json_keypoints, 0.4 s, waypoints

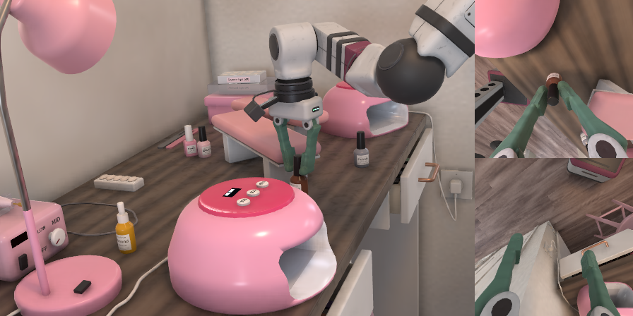R 562 -212 111, 0 0 -100, 0 100 0, 100. L 387 451 95, 0 0 -100, 91 43 0, 16. Camera -502 852 440, 90 -29 -31, -34 -94 -10
{"right": {"points": [562.2, -211.6, 230.8, 562.2, -271.7, 110.8, 562.1, -151.7, 110.7]}, "left": {"points": [386.9, 451.0, 215.2, 403.4, 459.0, 95.3, 370.5, 443.5, 95.2]}}

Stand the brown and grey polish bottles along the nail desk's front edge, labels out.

{"right": {"points": [561.8, -211.9, 231.0, 561.8, -272.0, 111.0, 561.8, -152.0, 111.0]}, "left": {"points": [372.6, 430.7, 216.2, 379.1, 443.6, 96.2, 365.7, 418.1, 96.2]}}
